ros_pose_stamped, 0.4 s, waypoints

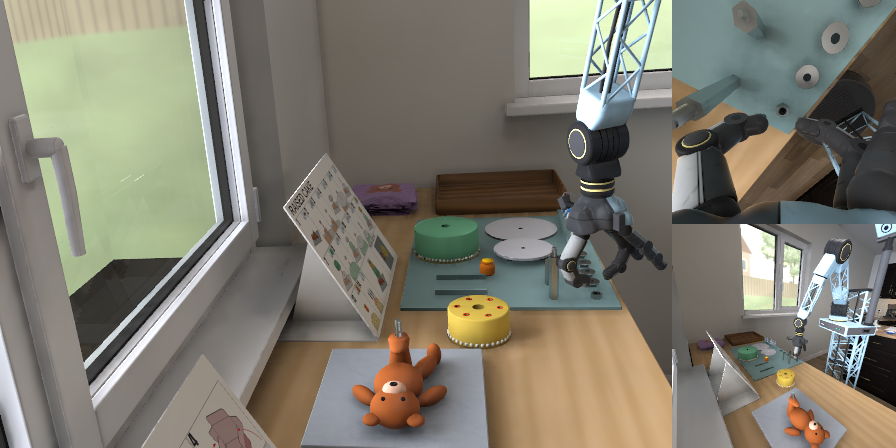R 486 119 826, -2 -3 -100, -63 -78 4, 33, tips 0 -32 159, 30 125 157, 0 24 160, -30 124 157. Camera 235 1447 1398, 51 -81 -31, -86 -51 -9
pose: {position: {x: 0.4861, y: 0.1187, z: 0.8256}, orientation: {x: 0.943, y: -0.333, z: -0.005, w: 0.018}}
gripper: {position: 0.0331}
thumb: {thumb_x: 0.0000, thumb_y: -0.0319, thumb_z: 0.1590}
index: {index_x: 0.0303, index_y: 0.1245, index_z: 0.1570}
middle: {middle_x: 0.0000, middle_y: 0.0245, middle_z: 0.1596}
ring: {ring_x: -0.0303, ring_y: 0.1239, ring_z: 0.1573}

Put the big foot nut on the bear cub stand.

pose: {position: {x: 0.4858, y: 0.1178, z: 0.7912}, orientation: {x: 0.941, y: -0.337, z: -0.006, w: 0.019}}
gripper: {position: 0.0301}
thumb: {thumb_x: 0.0000, thumb_y: -0.0276, thumb_z: 0.1576}
index: {index_x: 0.0303, index_y: 0.1244, index_z: 0.1573}
middle: {middle_x: 0.0000, middle_y: 0.0255, middle_z: 0.1597}
